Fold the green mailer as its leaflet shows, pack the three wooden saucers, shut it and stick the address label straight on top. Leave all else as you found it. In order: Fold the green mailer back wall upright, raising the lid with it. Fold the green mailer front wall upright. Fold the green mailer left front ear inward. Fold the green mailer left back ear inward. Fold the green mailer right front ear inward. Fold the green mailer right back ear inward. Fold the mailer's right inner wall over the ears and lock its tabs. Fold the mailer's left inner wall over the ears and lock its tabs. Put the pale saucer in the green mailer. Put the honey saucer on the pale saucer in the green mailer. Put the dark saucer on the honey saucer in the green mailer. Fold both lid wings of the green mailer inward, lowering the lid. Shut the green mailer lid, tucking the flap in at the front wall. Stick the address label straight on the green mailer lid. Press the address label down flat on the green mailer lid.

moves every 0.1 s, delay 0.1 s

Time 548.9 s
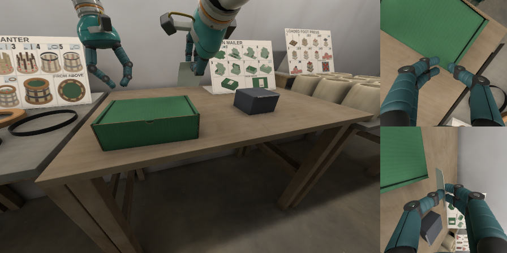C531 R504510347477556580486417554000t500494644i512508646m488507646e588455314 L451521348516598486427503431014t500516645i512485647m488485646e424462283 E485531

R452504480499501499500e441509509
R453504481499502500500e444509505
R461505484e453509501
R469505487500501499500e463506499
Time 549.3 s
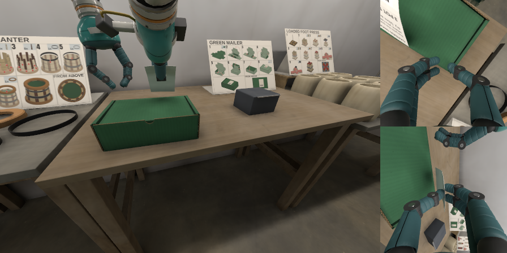C531 R484512339480557580487418555000t500494644i512508646m488507646e563459319 L451521348517598486427503431014t500516645i512485647m488485646e424462283 E485531

R481503492
hold
hold
hold
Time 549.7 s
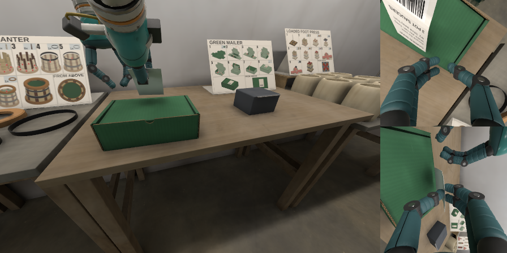C531 R475513335481557580487418555000t500494644i512508646m488507646e552461318 L451521348517598486427503431014t500516645i512485647m488485646e424462283 E485531

R499506501499497500500
R498511501499495500500
R500514496
R502515490
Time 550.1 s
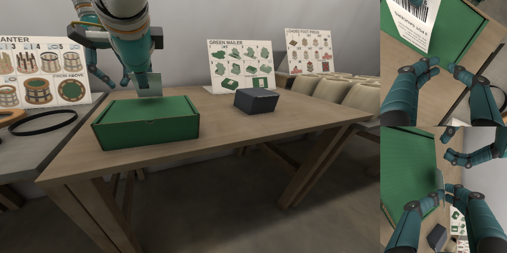C531 R475516335478558579484418556000t500494644i512508646m488507646e554462318 L451521348517598486427503431014t500516645i512485647m488485646e424462283 E485531

R503515486
R503513487
R502508492
hold
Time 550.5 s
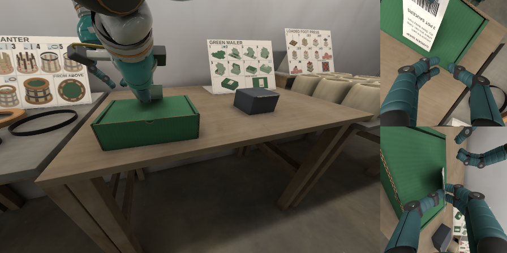C531 R476521329477558578484418556000t500494644i512508646m488507646e553467318 L451521348517598486427503431014t500516645i512485647m488485646e424462283 E485531

hold
R500504497 L511501499501502503500
R500508494500501500500e495504499 L522503498502504506500t500501500m500499500
R501511494e494505499 L528504498503505506500
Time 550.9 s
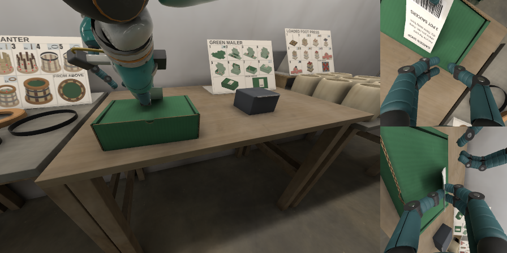C531 R476523328478558578484418556000t500494644i512508646m488507646e552468318 L454521347514598487426501433014t500516645i512485647m488485646e425462283 E485531

R501511495 L528504499503505506500
R501510496 L527504498503505506500
R501508498t500507497i500492496m500493498 L525502498503504506500
L516502499
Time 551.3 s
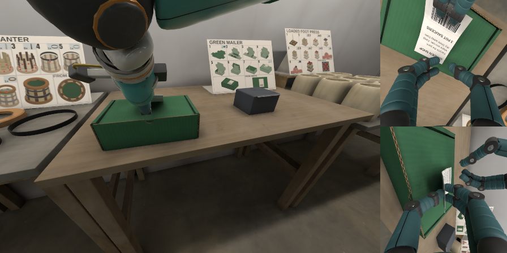C531 R476527327478558579485418556000t500494644i512508646m488507646e550470318 L465523347504599491421497438015t500517645i512485647m488484647e430461285 E485531

hold
R499500500 L500500500500500500500
L499500500
hold
